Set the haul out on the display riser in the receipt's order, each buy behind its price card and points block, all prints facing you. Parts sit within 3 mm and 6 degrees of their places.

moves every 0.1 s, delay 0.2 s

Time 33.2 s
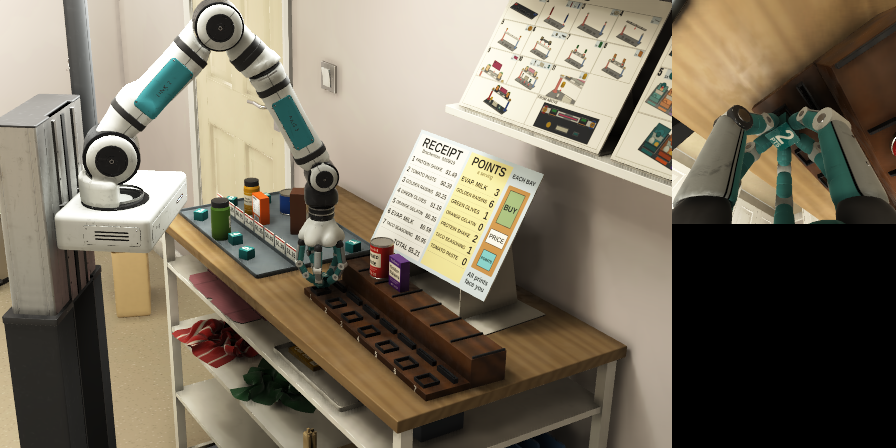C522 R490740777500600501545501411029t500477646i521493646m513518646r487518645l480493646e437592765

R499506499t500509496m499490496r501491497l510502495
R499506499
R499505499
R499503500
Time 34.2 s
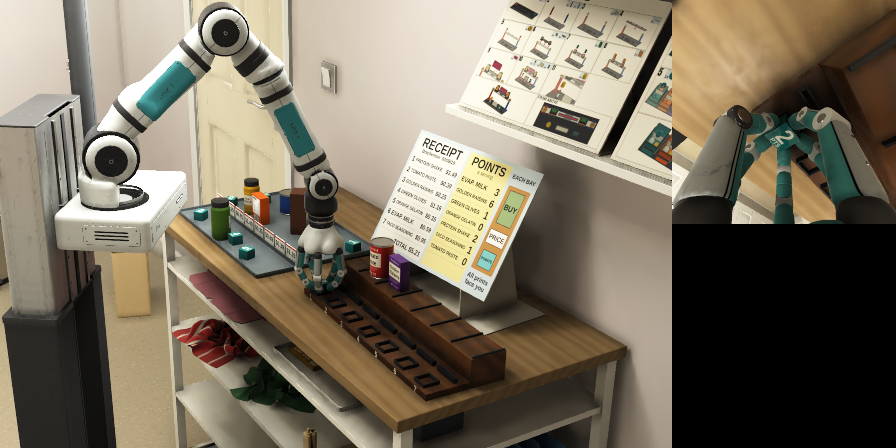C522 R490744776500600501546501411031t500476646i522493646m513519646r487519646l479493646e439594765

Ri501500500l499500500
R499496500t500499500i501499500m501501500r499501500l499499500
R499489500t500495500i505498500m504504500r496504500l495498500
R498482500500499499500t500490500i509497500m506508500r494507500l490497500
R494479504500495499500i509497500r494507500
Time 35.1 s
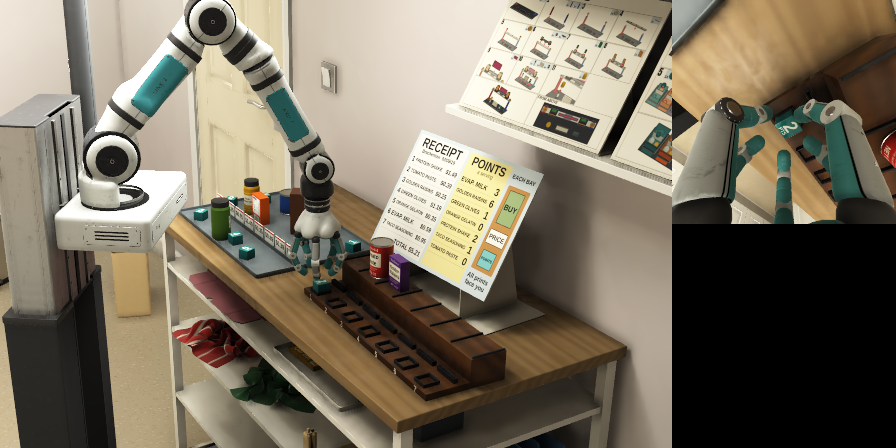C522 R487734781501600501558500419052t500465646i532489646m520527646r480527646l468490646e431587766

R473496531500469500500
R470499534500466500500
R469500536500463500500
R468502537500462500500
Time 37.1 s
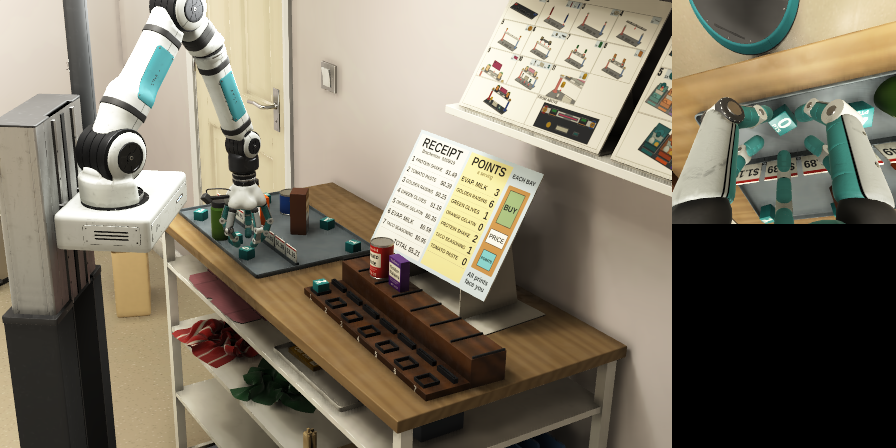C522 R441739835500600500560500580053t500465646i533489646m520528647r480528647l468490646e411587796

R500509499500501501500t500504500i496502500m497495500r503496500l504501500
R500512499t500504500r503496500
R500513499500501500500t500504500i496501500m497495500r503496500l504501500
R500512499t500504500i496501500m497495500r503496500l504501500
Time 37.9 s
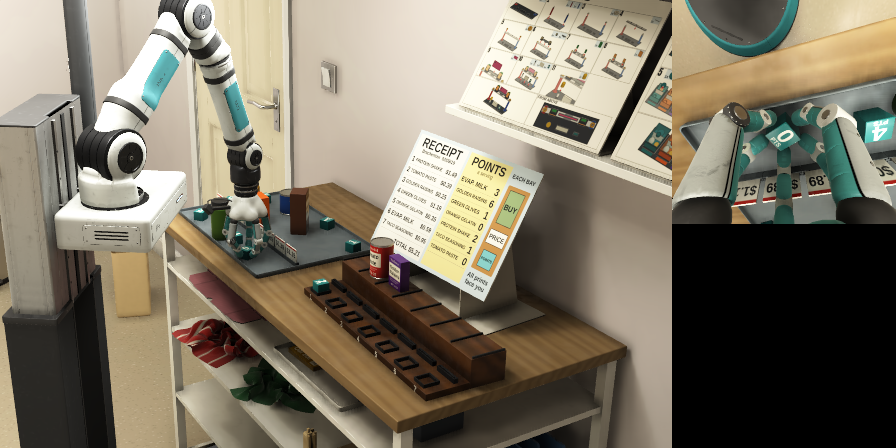C522 R442747835499600500561500579035t500473646i526492646m515520647r485521647l475492646e415592800

Rt500499500i496502500m498497499r503495499l504502500
Rt500499500i496502500m500499499r500500499l504502500
Ri496502500l501500500
Rt500504499i498501499m498497499r502497499l503501499
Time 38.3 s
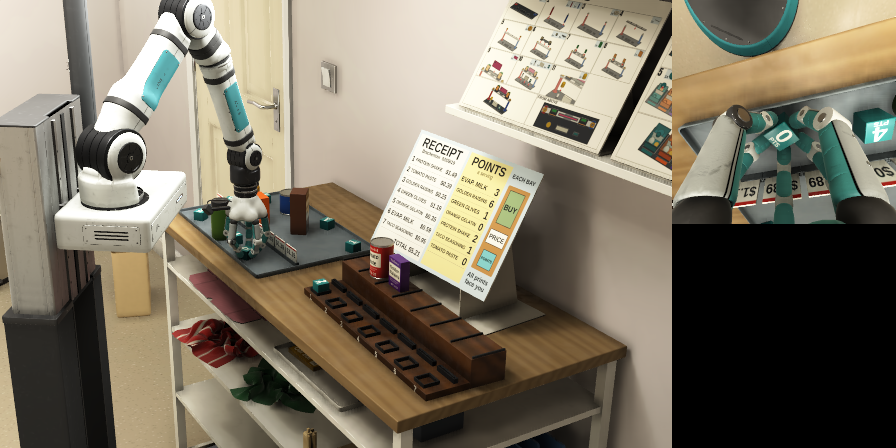C522 R442747835500600500561500579031t500473647i522493647m512517647r487518647l478493647e415592800

R500498499t500507497i493502496m495492496r505492496l507502496
R502491497500502500500t500510496i489503494m492489494r508489494l512503494
R504483493500505500500i488503494m492489493r507489494l513504493
R510479484500511500500m494490494r505491495
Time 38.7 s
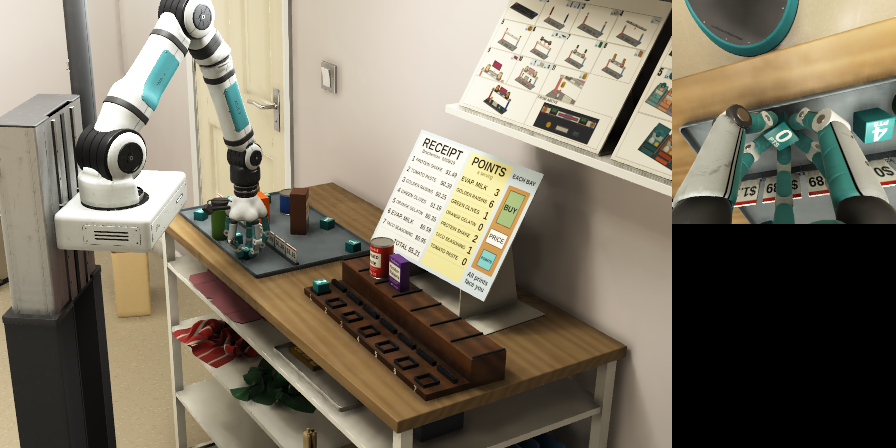C522 R442746835499600500562501578027t500475646i521494646m510516646r489517646l479494646e415591799

R517478474500518500500m498490496r502491497
R526479464500526500500m500490496r500492497l512502494
R531482456500532500500
R535486452500536499500
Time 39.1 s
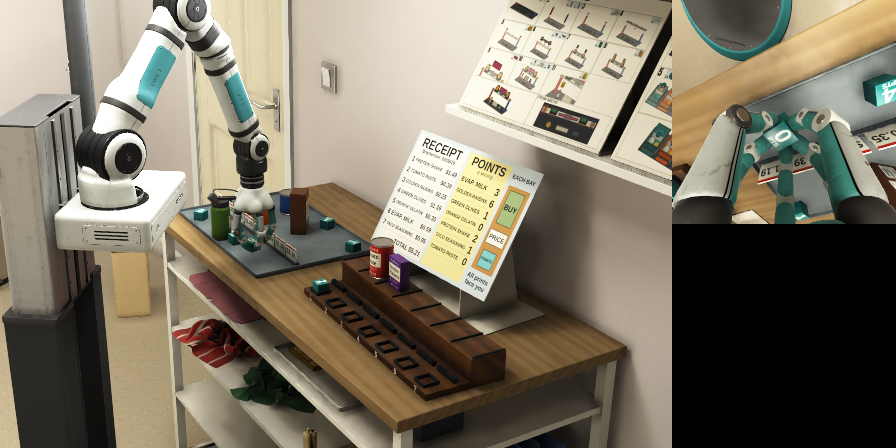C522 R450737824499600500581500559025t500474647i520493646m508515645r492516645l479494646e415585789

R537489449499538500500
R538492448499539500500t500510495m500490496r499491497l512501494
R538495447499540500500
R537497447499539499500m501489496r498491497
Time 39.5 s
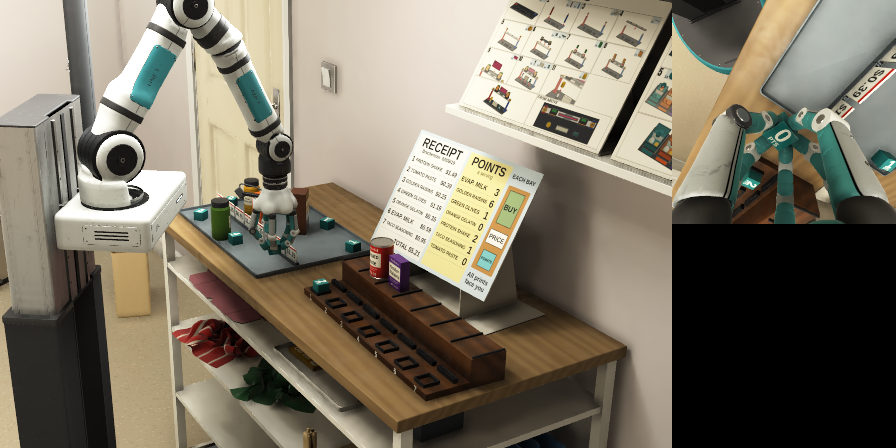C522 R466732803499600501600501506024t500474647i520493646m508515645r491515645l479494646e420582776

R537500448499539499500
R536502449499538500500
R536504451499536500500i489504494m502490496r498491497
R532506456499533499500
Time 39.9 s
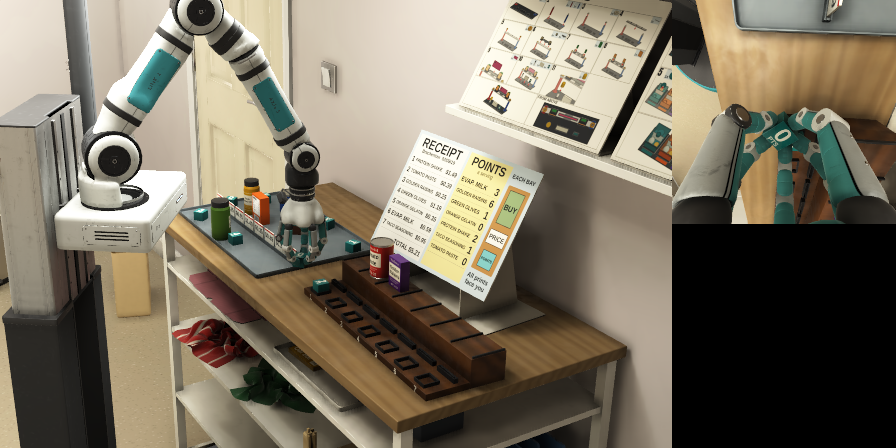C522 R483732780499600501586501449024t500474647i520493646m509515645r491515645l479494646e428585765

R527508462499529499500
R521510469499523499500
R517511476499518499500
R511511484500511499500
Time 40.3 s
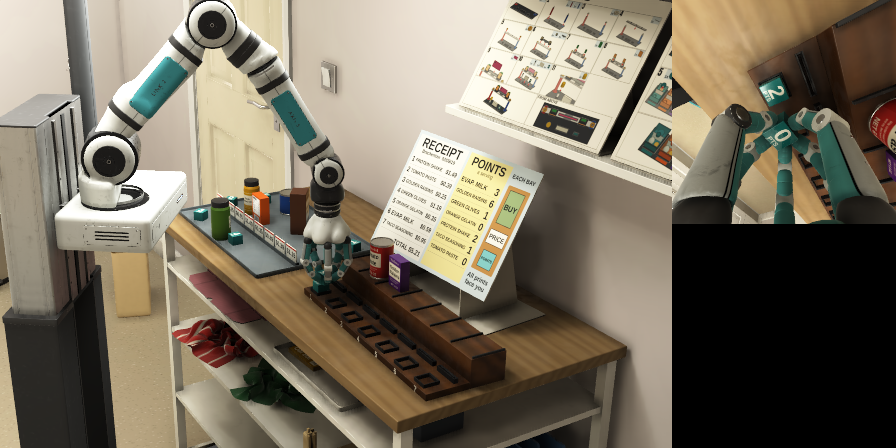C522 R496735763500600500556501417025t500474647i520493646m509515645r491515645l479494646e436590758

R505510491500506500500t500511495m503490497r497491497l513501494
R501506496
hold
R499499500500500499500
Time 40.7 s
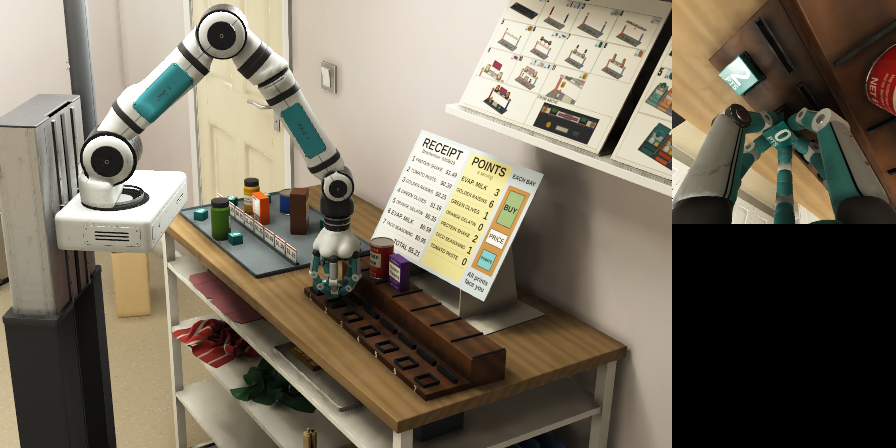C522 R499740759499600500545501411025t500474647i520493646m509515645r491515645l479493646e440594756

hold
hold
R500500498501500501500
R501501497502501502500r497492498l513500494
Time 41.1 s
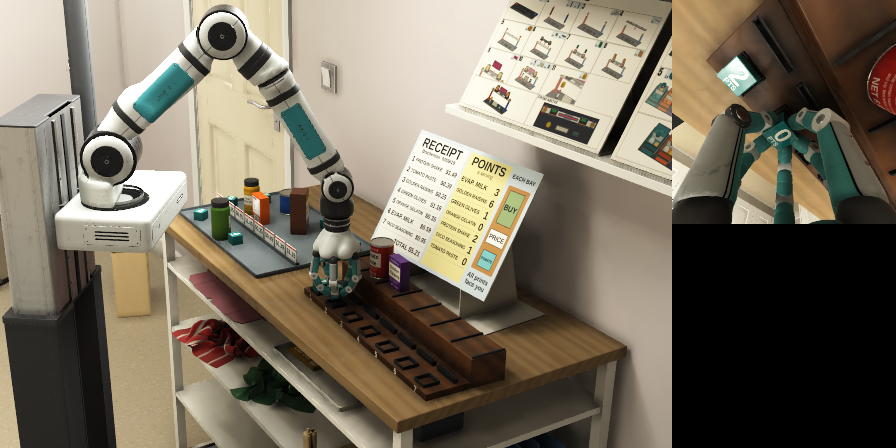C522 R499740759500600500545500411025t500474647i520493646m509515645r491515645l479493646e440594756

R501503497502501502500
R499504498
R499505499
R499505499
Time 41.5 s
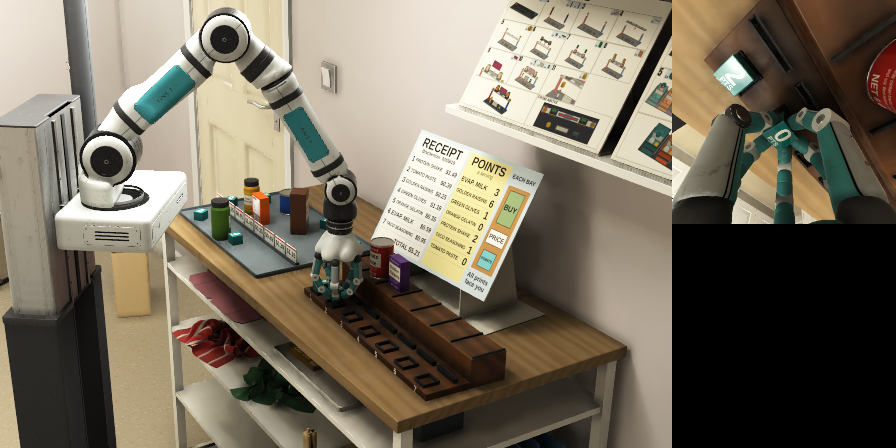C522 R500741758497600502544503410025t500474647i520493646m509515645r490515645l479493646e442595755

R499506499
R499506499
hold
R499501500
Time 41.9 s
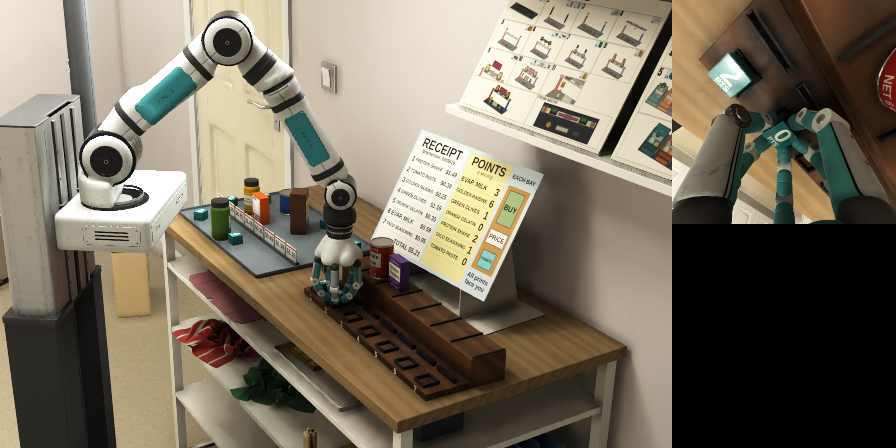C522 R500744758498600502544503410025t500474647i520493646m509515645r490515645l479493646e444597755

Rt500512495i489503495m503491498l513499495
hold
Rt500509496i492502496m500495498r499495498l510499496
Rt500503499i497501499m501498500r499498500l503500499
Rt500499500i501500500m500500499r499500500l500500499
Rm501500500r499500500
R499501499t500499500m502501500r499501500l500499500
Ri501500500l499499500
Rt500497499i503499499m504503500r498503500l497499500
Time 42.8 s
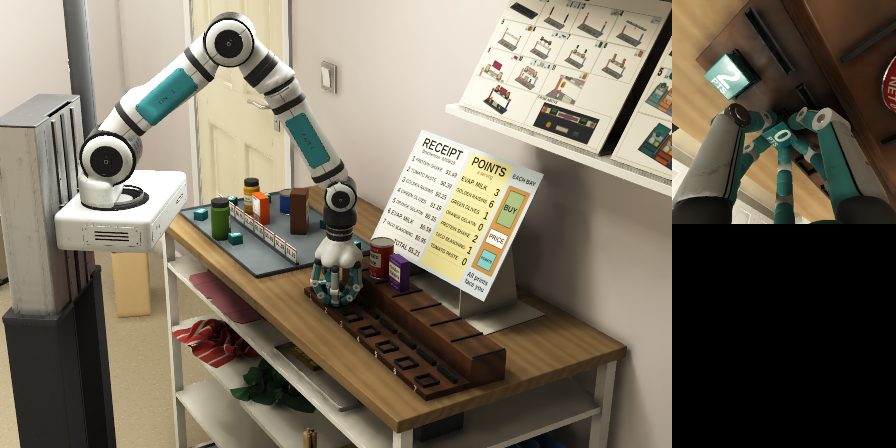C522 R500745758498600502544503410027t500472647i522493646m509516645r490516645l477493646e444597755

R499500500t500493500i508497500m509509501r493509501l492497500
Rt500489499i511496500m514515501r488515501l489496500
Rt500489500i513496501m517519501r484519501l488496500
Rt500490500i513496501m511513501r489513501l489496501
Rt500490500i512496500m507509500r493509500l489496500
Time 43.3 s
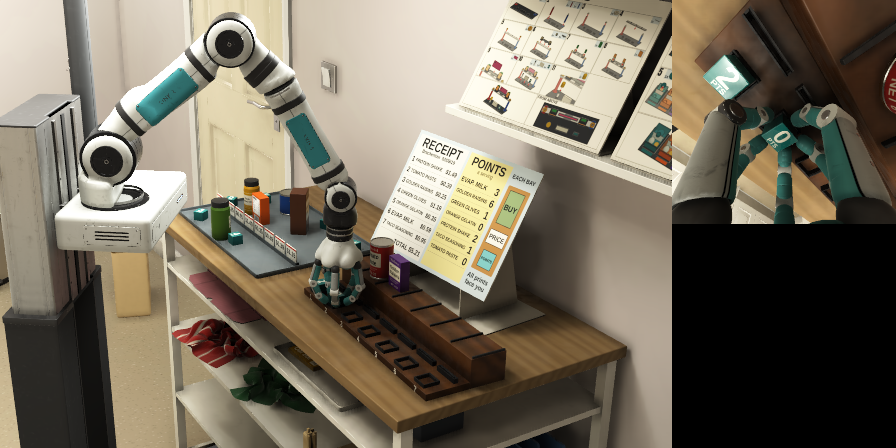C522 R500745759498600502544503410049t500464647i529490646m518525646r482525646l469490646e444598755

Rt500494500i510497500
R500499499501500500500t500498500i511497501m501502500r499502500
Ri512497501
R501498500i513496502l499500500
